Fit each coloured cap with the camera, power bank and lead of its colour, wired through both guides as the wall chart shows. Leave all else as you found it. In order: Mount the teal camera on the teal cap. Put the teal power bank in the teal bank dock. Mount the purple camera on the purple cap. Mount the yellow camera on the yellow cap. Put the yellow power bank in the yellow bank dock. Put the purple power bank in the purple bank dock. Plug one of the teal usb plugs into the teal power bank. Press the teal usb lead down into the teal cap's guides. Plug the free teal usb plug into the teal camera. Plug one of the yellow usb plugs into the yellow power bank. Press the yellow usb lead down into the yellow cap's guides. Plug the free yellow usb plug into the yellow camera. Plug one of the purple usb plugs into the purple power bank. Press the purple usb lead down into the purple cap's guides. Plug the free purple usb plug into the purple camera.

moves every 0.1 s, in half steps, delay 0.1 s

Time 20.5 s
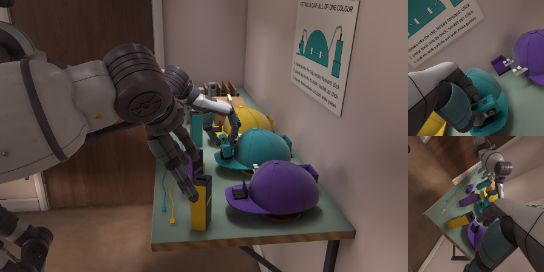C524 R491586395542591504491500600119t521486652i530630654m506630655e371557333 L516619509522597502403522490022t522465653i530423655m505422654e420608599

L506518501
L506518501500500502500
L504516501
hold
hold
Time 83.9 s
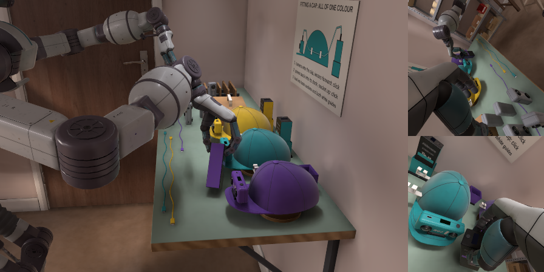C524 R510617491495598482596500472036t522530653i530586654m506587654e441577403 L468587634542591504491500600073t521489653i530396655m506395655e340560671

R492492481517500496500t502527493
R490490468525500493500
R489490462529500492500
R489492462529500492500
R491494464527500492500
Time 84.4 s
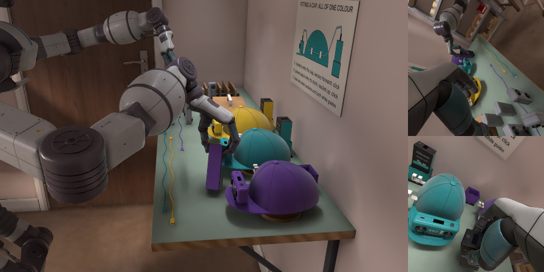C524 R508616486500600499596500472036t522530653i530586654m506587654e434582389 L468587633542590504491500600073t521489653i530396655m506395655e340560671

R490496466527500492500e453514429
R490498466527502492500
R489496464527502492500
R488498466527500492500
R488500468525500491500
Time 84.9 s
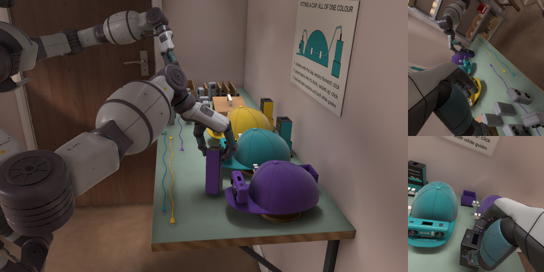C524 R506616478507597522596499471036t521530653i530586654m506587655e421586372 L468587634542590504491500600073t521489653i530396655m506395655e340561671

R490504470523500493500
R491502475519500494500
R494502481515500496500
R495498489510500497500
R499498496
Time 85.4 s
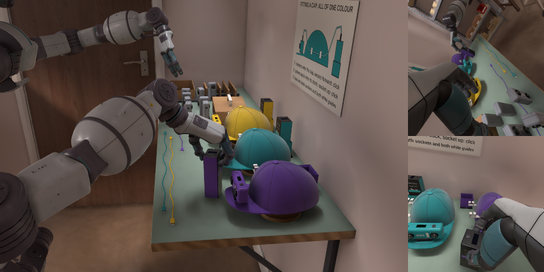C524 R504616473512592538596499471036t521530653i530586654m506587655e411589363 L468587633542590504491500600073t521489653i530396655m506395655e340561671

hold
hold
hold
R500502498
R500508500t502520495i499487497m500492498
Rt500507499i500496499m500497499
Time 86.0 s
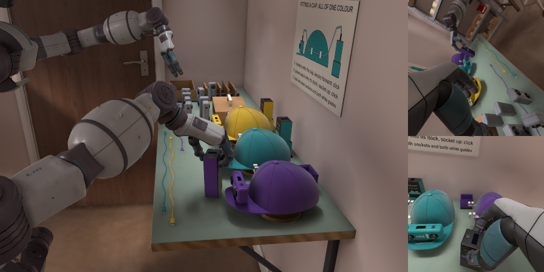C524 R504617473513591539596499471036t522530653i530586654m506587655e411589363 L468587634542591504491500600073t521489653i530396655m506395655e340561671

Rt499500500i500501500m500501500
Rt499499500
Rt499499500m500501500
Rt499499500i500500499m500501500
Rt499497500i500502500m500503500
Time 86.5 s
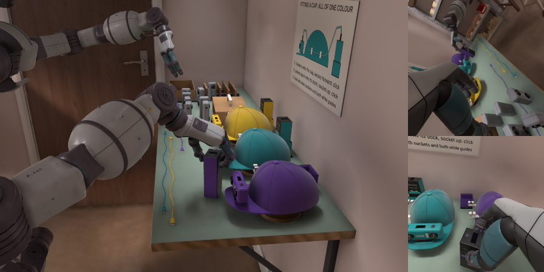C524 R504617473513591539596499471041t522528653i530588654m506589655e411590363 L468587633542591504491500600073t521489653i530396655m506395655e340561671

Rt499493500i500506500m500507500
Rt500491500i500511500m500509500
Ri500511500m500506500
Ri500504500
hold
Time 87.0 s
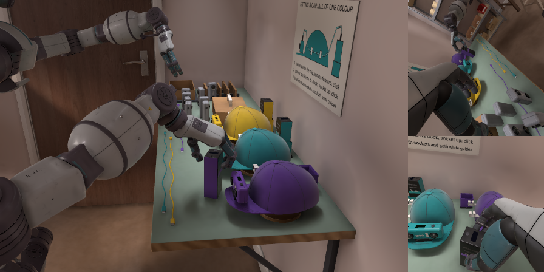C524 R504617473512591539596499471059t521518653i530599654m506598655e411590363 L468587634542591504491500600073t521489653i530396655m506395655e340561671

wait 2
R497476492i500499500
R494454485498498500500t500499500i499500500m500501500e498472488
R494444485496494497500t500495500i500504500m500505500e498466486
R493456491493488495500t500492500i500508500m500508500
R495470495489482494500t500489500i500510500m500510500 L500500500
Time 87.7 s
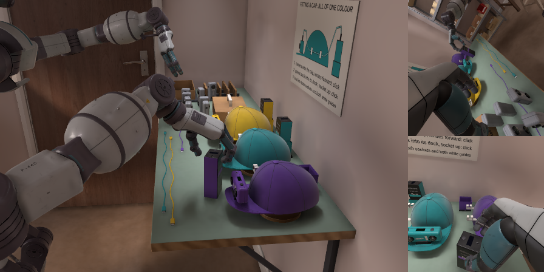C524 R503609470513592537597497475067t521514653i530602655m506602655e410585361 L468587633542591504491500600073t521489653i530396655m506395655e340561671

R498480500485478492500t500491500i500508500m500508500
R497490504481474489500
R497496508480470487500
R497496508478470487500
R497498508479470489500
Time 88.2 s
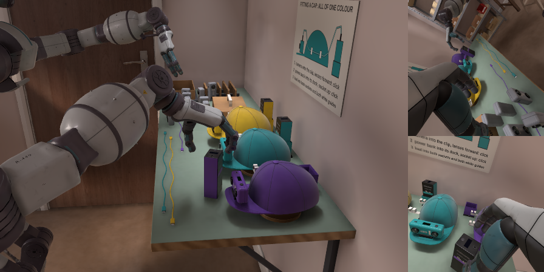C524 R503606470514596526599487496083t521506653i530610655m505610655e410582360 L468587634542591504491500600073t521489653i530396655m506395655e340561671

R497498508479470489500
R497500506479468489500e499484494
R495498507478468487500 Le500494500
R495498507480468487500
R495498507480470487500
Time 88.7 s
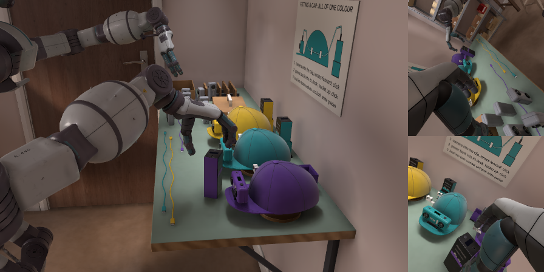C524 R502605471518598512594479526084t521506653i530610655m505610655e410578359 L468586633542591504491500600073t521489653i530396655m506395655e339560671

R497502506479470489500
R497498508479470489500
R497498508479470489500
R495500507480468487500
R495500505478468487500
